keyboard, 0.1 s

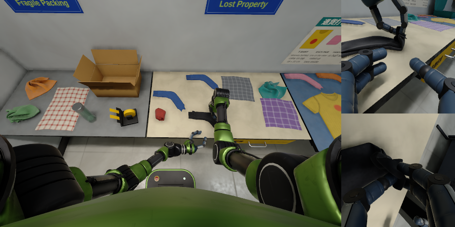R 328 858 391, 31 80 -51, 43 -60 -67, 0, tips 0 -8 145, 12 6 147, -12 6 147. L 207 863 287, 75 9 65, 66 0 -75, 32, tips 0 25 145, 12 -24 146, -12 -24 147. Base. Head 0 62. Camera 1712, 0 88 47, 100 0 0

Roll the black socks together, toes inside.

R> a4 f2 w4 k2 l1
